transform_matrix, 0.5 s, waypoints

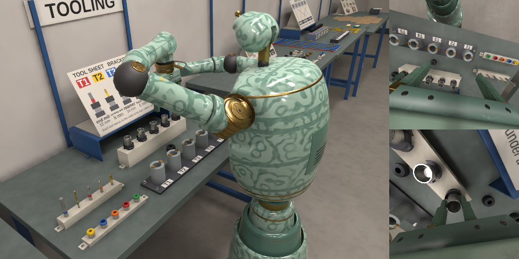R 574 -86 931, 0 0 -100, 90 -43 0, 31. L 365 191 1136, 0 0 -100, 0 100 0, 110. Base. Camera -358 976 1602, 53 -69 -48, -80 -59 -4
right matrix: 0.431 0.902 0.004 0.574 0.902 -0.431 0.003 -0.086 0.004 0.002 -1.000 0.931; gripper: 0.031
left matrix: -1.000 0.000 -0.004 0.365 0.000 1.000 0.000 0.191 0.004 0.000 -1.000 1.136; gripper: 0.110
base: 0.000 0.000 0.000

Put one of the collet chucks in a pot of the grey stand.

right matrix: 0.481 0.877 0.008 0.566 0.877 -0.481 -0.004 -0.087 0.000 0.009 -1.000 1.004; gripper: 0.021
left matrix: -1.000 0.000 -0.003 0.366 0.000 1.000 0.000 0.191 0.003 0.000 -1.000 1.136
